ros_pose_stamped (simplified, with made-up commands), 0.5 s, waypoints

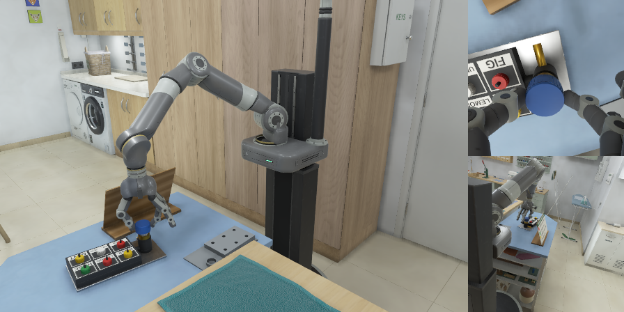R 687 -10 113, 0 0 -100, -91 42 0, 42, tips 0 -35 176, 30 94 177, 0 30 178, -30 95 176. Base. Camera 1181 979 737, -64 -69 -34, -73 68 -1
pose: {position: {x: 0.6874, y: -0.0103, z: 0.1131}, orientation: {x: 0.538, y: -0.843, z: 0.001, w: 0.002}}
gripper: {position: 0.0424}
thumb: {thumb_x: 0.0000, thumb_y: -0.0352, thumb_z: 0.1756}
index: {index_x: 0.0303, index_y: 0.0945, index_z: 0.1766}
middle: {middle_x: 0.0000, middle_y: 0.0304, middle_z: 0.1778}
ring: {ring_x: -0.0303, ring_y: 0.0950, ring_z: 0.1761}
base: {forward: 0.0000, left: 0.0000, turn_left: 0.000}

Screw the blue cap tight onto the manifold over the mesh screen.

pose: {position: {x: 0.6868, y: -0.0106, z: 0.0966}, orientation: {x: 0.538, y: -0.843, z: 0.001, w: 0.002}}
gripper: {position: 0.0277}
thumb: {thumb_x: 0.0000, thumb_y: -0.0233, thumb_z: 0.1729}
index: {index_x: 0.0303, index_y: 0.0944, index_z: 0.1766}
middle: {middle_x: 0.0000, middle_y: 0.0116, middle_z: 0.1724}
ring: {ring_x: -0.0303, ring_y: 0.0947, ring_z: 0.1762}
